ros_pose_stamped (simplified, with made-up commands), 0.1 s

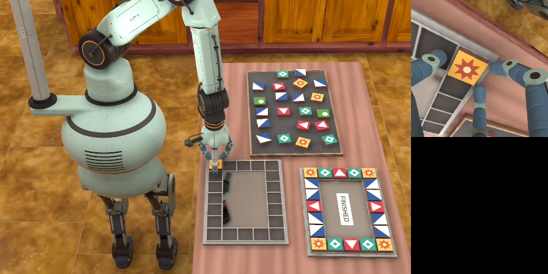R -172 -336 788, 2 0 -100, 100 2 2, 53, tips 0 -54 146, 21 13 146, -21 12 146. Base. Camera -1450 -435 2104, 72 7 -69, 6 -100 -4
pose: {position: {x: -0.1716, y: -0.3356, z: 0.7880}, orientation: {x: 0.700, y: 0.714, z: 0.007, w: 0.007}}
gripper: {position: 0.0529}
thumb: {thumb_x: 0.0000, thumb_y: -0.0542, thumb_z: 0.1462}
index: {index_x: 0.0212, index_y: 0.0126, index_z: 0.1459}
middle: {middle_x: -0.0211, middle_y: 0.0124, middle_z: 0.1461}
base: {forward: 0.0000, left: 0.0000, turn_left: 0.000}

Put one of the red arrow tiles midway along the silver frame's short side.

gripper: {position: 0.0497}
thumb: {thumb_x: 0.0000, thumb_y: -0.0521, thumb_z: 0.1470}
index: {index_x: 0.0195, index_y: 0.0117, index_z: 0.1468}
middle: {middle_x: -0.0199, middle_y: 0.0111, middle_z: 0.1463}
base: {forward: 0.0000, left: -0.0001, turn_left: 0.000}
